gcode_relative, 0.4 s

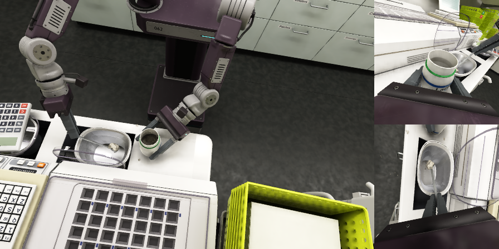R 643 -300 60, 47 18 -86, 80 32 51, 7. L 645 -72 29, 64 -64 -43, -70 -71 0, 69. Camera 868 19 737, -42 4 -91, -12 99 10

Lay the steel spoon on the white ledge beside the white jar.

T1 G91 G1 X8.9 Y3.3 Z0.1 A-8.2 B-9.4 C11.6 S0.0
T2 G91 G1 X-0.4 Y-0.3 Z0.1 A0.2 B0.0 C0.1 S96.2
